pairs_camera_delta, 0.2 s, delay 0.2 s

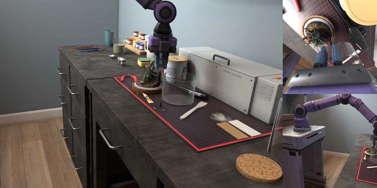R 71 -109 1006, -5 94 34, 99 0 14, 18. Camera 358, 5 -93 -36

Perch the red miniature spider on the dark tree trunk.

position x=+3 y=-58 z=-22
